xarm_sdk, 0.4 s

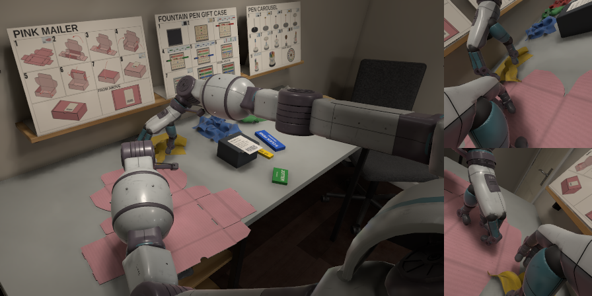R 981 -144 55, 2 5 -100, 34 94 5, 58, tips 21 19 153, 30 97 154, 5 97 155. L 876 -26 2, 3 -2 -100, -79 61 -4, 33, tips 27 -20 132, 24 -92 135, 8 -54 93. Base. Camera 109 525 763, 55 -65 -52, -72 -69 10
right.set_servo_cartesian([980.7, -144.2, 55.0, 177.1, 0.4, 159.9])
right.set_gripper_position(414)
right.move_thumb(21.2, 18.8, 153.1)
right.move_index(30.3, 97.0, 154.5)
right.move_middle(5.3, 97.2, 154.9)
left.set_servo_cartesian([875.9, -26.1, 2.4, -177.8, 0.1, -127.6])
left.set_gripper_position(233)
left.move_thumb(26.6, -20.4, 132.5)
left.move_index(24.4, -92.4, 135.4)
left.move_middle(8.5, -54.4, 93.3)
base.move(0.0, 0.0, 0.0)

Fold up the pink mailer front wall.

right.set_servo_cartesian([978.0, -143.6, 43.2, 178.4, 0.2, 160.5])
right.set_gripper_position(415)
right.move_thumb(21.4, 18.8, 153.2)
right.move_index(30.6, 97.4, 154.4)
right.move_middle(5.4, 97.3, 155.0)
left.set_servo_cartesian([873.2, -25.2, -9.6, -177.5, 0.0, -127.4])
left.set_gripper_position(279)
left.move_thumb(29.2, -13.0, 132.3)
left.move_index(24.4, -92.4, 134.4)
left.move_middle(8.5, -54.5, 93.8)
base.move(-0.1, 0.0, 0.0)
